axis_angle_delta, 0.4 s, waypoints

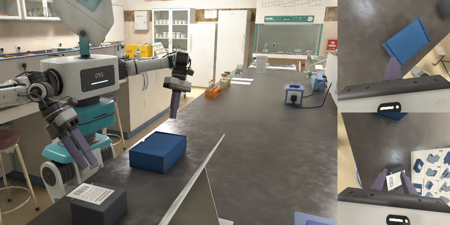R 451 -366 133, 56 13 -82, 83 -11 55, 50. L 450 138 150, 4 -34 -94, -32 -90 31, 0. Base. Camera 1097 -916 544, -51 81 -29, 84 54 0

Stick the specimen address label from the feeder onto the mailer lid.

right position: -0.5 -6.1 -0.8; rotation: -0.59 -0.45 0.67 15.0
left position: -0.4 0.9 -0.1; rotation: 0.47 -0.28 -0.84 4.4; gripper: 0.1
base: 0.0 0.0 0.0
